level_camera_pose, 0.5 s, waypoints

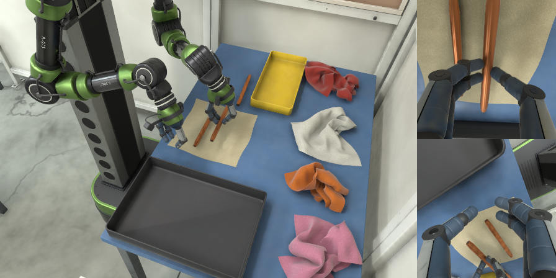R -111 796 686, 0 100 0, -70 0 72, 25, tips 0 -21 145, 12 21 147, -12 21 147. L 41 830 811, 0 100 0, 93 0 -36, 8, tips 0 14 145, 12 -12 146, -12 -11 146. Base. Camera 892, 0 75 66, 100 0 0
R472699421500600500430500572025t500500500i500500500m500500500 L510707453500600500593500464008t500500500i500500500m500500500 B500500500

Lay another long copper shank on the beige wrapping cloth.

R471699419500600500432500573025i500501501m500500501 L506710453500600500593500464000t500479490i500513495m500517492
